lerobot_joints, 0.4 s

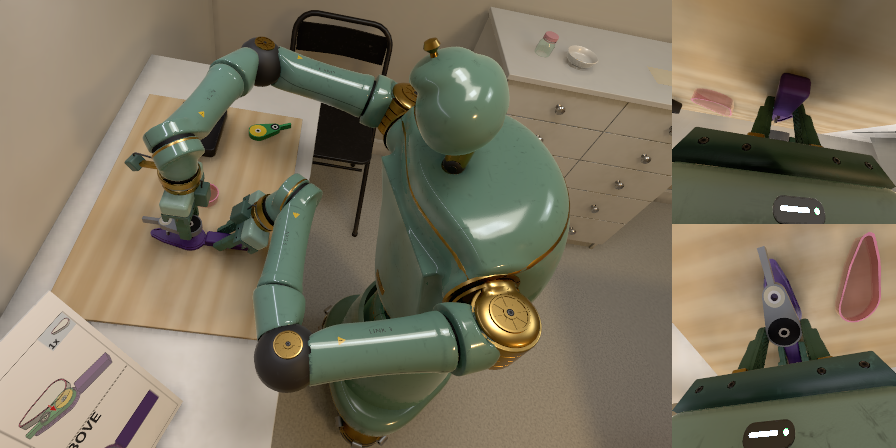R joints 115 23 -93 86 -117 112 41, 566 -97 67, -1 0 -100, -26 -97 0, 45. L joints 102 4 -93 111 80 -111 129, 506 -83 28, 65 -16 -74, 25 97 0, 27. Torso joints 195. Base. Camera 499 437 791, -24 -56 -79, -97 20 16
{"right_j1.pos": 115.3, "right_j2.pos": 23.3, "right_j3.pos": -92.8, "right_j4.pos": 85.7, "right_j5.pos": -117.5, "right_j6.pos": 112.5, "right_j7.pos": 40.6, "right_grip.pos": 41, "left_j1.pos": 101.8, "left_j2.pos": 4.1, "left_j3.pos": -92.5, "left_j4.pos": 111.1, "left_j5.pos": 79.7, "left_j6.pos": -110.9, "left_j7.pos": 128.8, "left_grip.pos": 25, "t1.pos": 195.0, "forward.pos": 0.0, "left.pos": 0.0, "turn_left.pos": 0.0}

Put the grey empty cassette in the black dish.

{"right_j1.pos": 115.4, "right_j2.pos": 25.2, "right_j3.pos": -92.6, "right_j4.pos": 86.8, "right_j5.pos": -117.7, "right_j6.pos": 113.0, "right_j7.pos": 43.0, "right_grip.pos": 32, "left_j1.pos": 101.8, "left_j2.pos": 4.1, "left_j3.pos": -92.6, "left_j4.pos": 111.0, "left_j5.pos": 79.7, "left_j6.pos": -110.9, "left_j7.pos": 128.8, "left_grip.pos": 0, "t1.pos": 194.9, "forward.pos": 0.2, "left.pos": 0.1, "turn_left.pos": 0.0}
